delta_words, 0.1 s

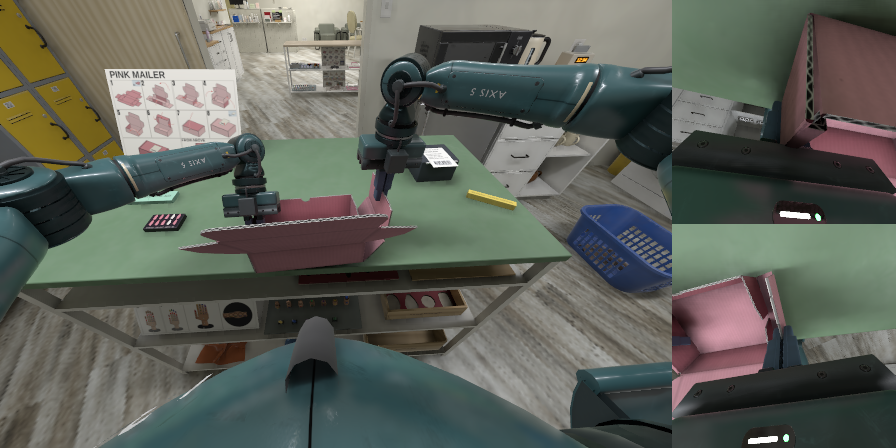R 95 295 382, -4 100 -1, 99 4 13, 2. L -177 399 324, 6 83 -55, 99 0 10, 9. Base. Head -4 45. Camera 1286, 0 71 70, 100 0 0

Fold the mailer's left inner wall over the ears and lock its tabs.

R left 18 up 8 near 3 ccw 1 close 1 L down 6 near 3 tipnear 3 close 9 B500500500
